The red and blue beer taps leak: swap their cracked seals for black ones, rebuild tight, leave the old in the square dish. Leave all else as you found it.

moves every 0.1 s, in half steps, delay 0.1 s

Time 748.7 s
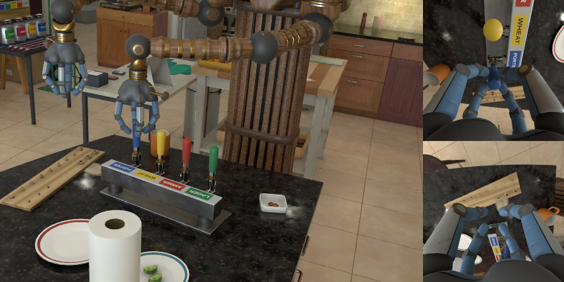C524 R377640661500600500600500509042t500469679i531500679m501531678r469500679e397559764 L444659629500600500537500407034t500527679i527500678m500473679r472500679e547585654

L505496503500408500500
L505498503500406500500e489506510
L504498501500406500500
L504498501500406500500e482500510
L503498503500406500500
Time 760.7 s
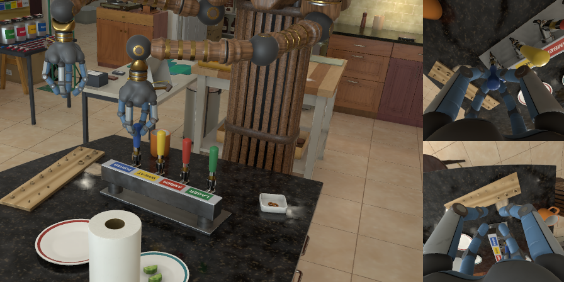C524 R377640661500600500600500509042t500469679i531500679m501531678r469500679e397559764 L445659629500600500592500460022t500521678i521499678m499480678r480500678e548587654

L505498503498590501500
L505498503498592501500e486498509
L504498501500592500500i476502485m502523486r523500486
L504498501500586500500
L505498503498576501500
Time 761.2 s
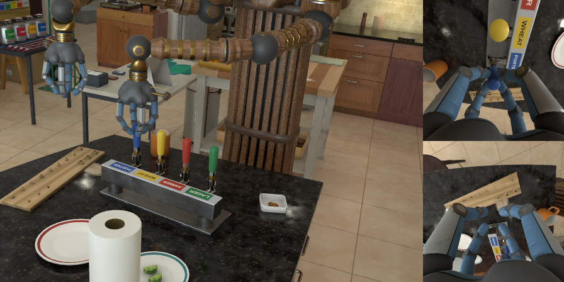C524 R377640661500600500600500509042t500469679i531500679m501531678r469500679e397558764 L445659629500600500529501404021t500521678i521499678m498480678r480501678e547585654

L503498501498564501500i477504486m504523486r523498486e486498509
L504498501500550500500
L504498501500534500500i478506488m507523487r524495486
L503498503500516500500i480508488m510523486r525493485
L503498503
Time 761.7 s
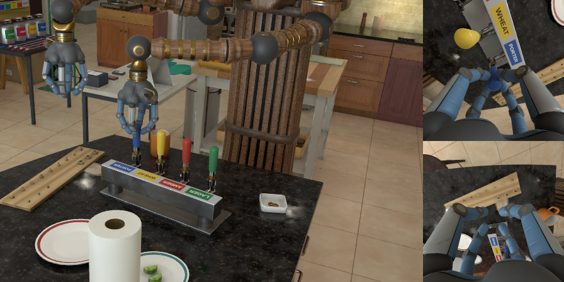C524 R377640660500600500600500509042t500469679i531500679m501531678r469500679e397559764 L445659629500600500482500402021t500521678i518495677m493480677r478504678e548585654

Li480511488m513523486r525491485
hold
L503498503500504500500i480512488m513523486r525490485
Lt499487493i483507490m508519489r521495488
Lt500495498i494504497m504507497r508497497
L504496501t500501500i501500500m500499500r499500500
Lt500501500
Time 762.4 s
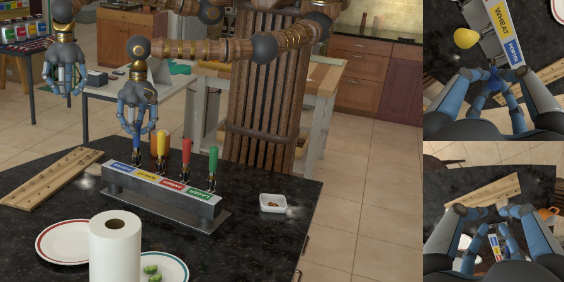C524 R377640660500600500600500509042t500469679i531500679m501531678r469500679e397559764 L445659629500600500482500402021t500521678i519495677m493480677r478504678e547585654

Lt500502500i501501500m501498500r498499500
L505496503i502501500m501498500r498499500
L505494503t500505500i506502500m502495500r495498500
L505490503t500510500i513504500m504489500r490497500
L505486503t500510500i512504501m505489501r491497500
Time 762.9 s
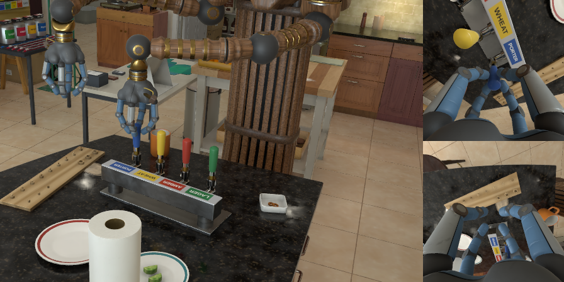C524 R377640661500600500600500509042t500469679i531500679m501531678r469500679e397559764 L445659629500600500481500402029t500525679i522495677m494476678r475504678e547585654

L503474501500496500500m504492501
L503460501500492500500m503496501r497498500
L505452503500492500500
L508450504500492500500e491474505
L519442507500494500500i501501500e501470497
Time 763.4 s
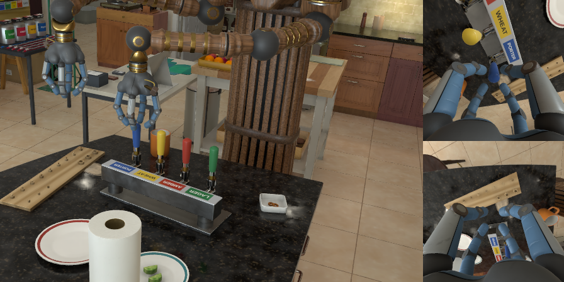C524 R377640661500600500600500509042t500469679i531500679m501531678r469500679e397559764 L445651629500600500485500401049t500534679i534499678m499466679r466500678e548581653

L535434510e525468486
L561444518500502500500
L583460528502508499500
L590474530502510499500
L587488529502508499500e576500467
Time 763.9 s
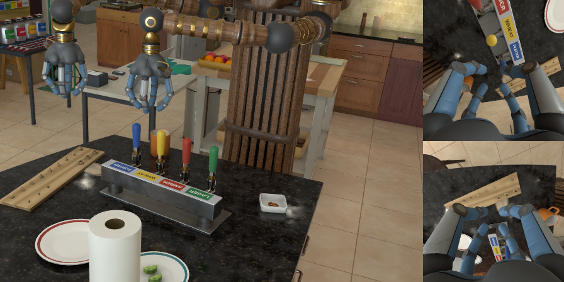C524 R377640661500600500600500509042t500469679i531500679m501531678r469500679e397559764 L456637633500600499485499401049t500535679i535500678m500466679r466500678e561574645

L571494525502506499500e558498477
L552496519
L528496510
L512498505
hold
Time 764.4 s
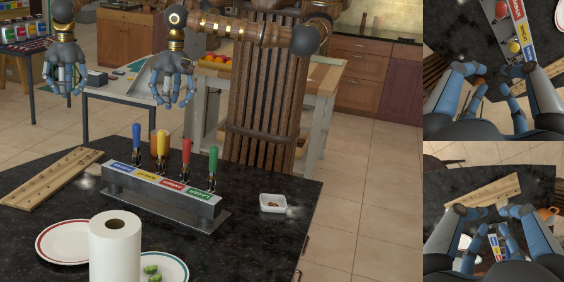C524 R377640661500600500600500509042t500469679i531500679m501531678r469500679e397559764 L472634638499600499481499402049t500535679i535500678m500466679r466500678e578573639

hold
hold
hold
hold
hold
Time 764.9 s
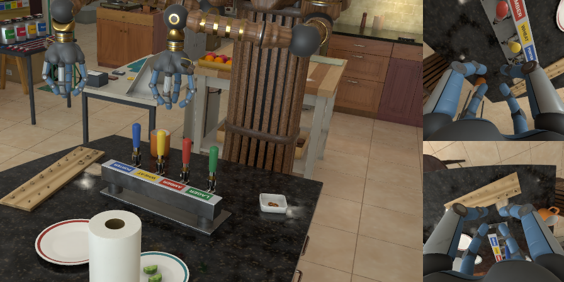C524 R377640660500600500600500509042t500469679i531500679m501531678r469500679e397559764 L472635638500600500481500402049t500535679i535500678m500466679r466500678e578573639

hold
hold
hold
hold
hold
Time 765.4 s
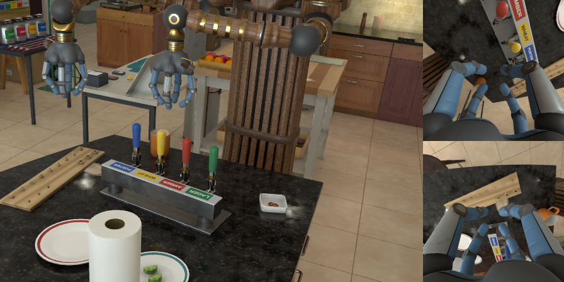C524 R377640661500600500600500509042t500469679i531500679m501531678r469500679e397559764 L472635638500600500481500402049t500535679i535500678m500466679r466500678e577573639

hold
hold
hold
hold
hold
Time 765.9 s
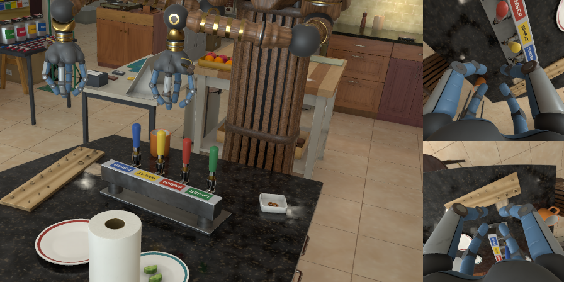C524 R377640660500600500600500509042t500469679i531500679m501531678r469500679e397559764 L472635638500600500481500402049t500535679i535500678m500466679r466500678e577573639

done
